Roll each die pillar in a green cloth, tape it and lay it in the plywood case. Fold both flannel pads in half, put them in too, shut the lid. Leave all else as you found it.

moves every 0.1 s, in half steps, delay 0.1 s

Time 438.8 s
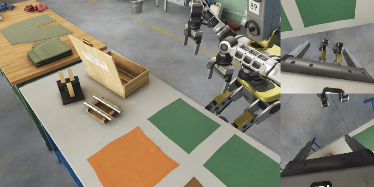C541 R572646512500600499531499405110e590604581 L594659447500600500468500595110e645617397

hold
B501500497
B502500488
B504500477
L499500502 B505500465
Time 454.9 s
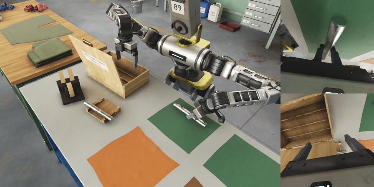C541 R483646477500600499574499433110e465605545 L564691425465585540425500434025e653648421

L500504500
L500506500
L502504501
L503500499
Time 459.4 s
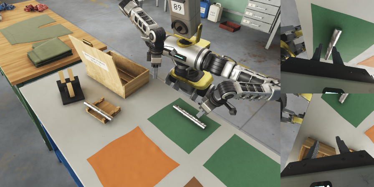C541 R522657466500600500494500400056e486591528 L575683420477594526424500434032e656649424

R568532485500536500494 L531496495490500488500
R571538484500536500500e562490466 L529498495489500490500
R571540484498534499493e564494465 L527498495489500490500
R567542482498534499500e562500466 L522500495489500490500
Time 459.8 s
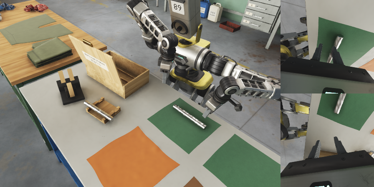C541 R536664463500600500468500405044e498589520 L582682419485597517425500434032e658650425

R562544484498536499494e560504465 L520504496491500491500
R554546485500536500500e551510465 L520510496491500491500
R547546485500534500500e535518461 L520514496493500492500
R537548489500528500500e517524461 L517520497493500492500
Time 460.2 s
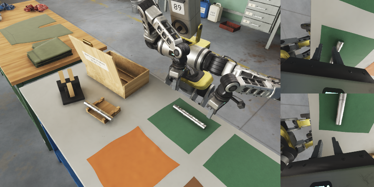C541 R550674459500600500444500417031e511590512 L587683418492599510425500434032e659651426

R529544492498522499500e504526464 L514520498492500494500
R516528495e482530469 L509512500
Re461532472 L503504499
Re451536473
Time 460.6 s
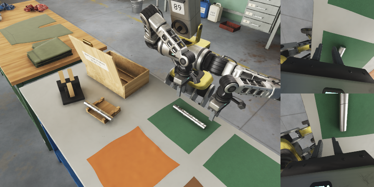C541 R556683457500600500431500427031e512595504 L590687418496600505425500434032e660652428

R500498500e451542473
Re455548473
Re458552472
Re462556472
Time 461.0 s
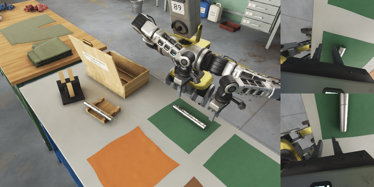C541 R556683457500600500431500427031e502604499 L590687418496600505425500434032e660652428

Re467558472
Re470562474
R503508499500502500500e479562474 L503504499498500499500
R511528496500508500500e497544479 L507516499496500496500
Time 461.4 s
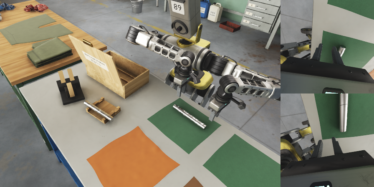C541 R556683457500600500431500427031e494617493 L590687418496600505425500434032e660652428

R516542495500512500500 L512524499495500493500
R512540495500512500500 L512522499494500495500
R506528496500508500500 L507514499495500497500
R503514499500504500500 L503506499
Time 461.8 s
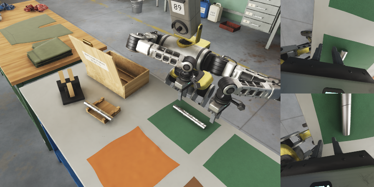C541 R558690456500600500426500433031e495624489 L592691418499600501425500434032e661653429

hold
hold
R498506499 L500506500
R498510499 L498512499
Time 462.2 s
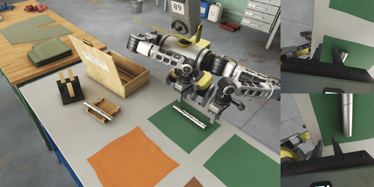C541 R559692456500600500425500434031e495624488 L592692417500600500425500434032e662653429

R498514499 L497514496
R498514499 L497512496501498498500
R500512500 L496512498
R500510500 L496512498
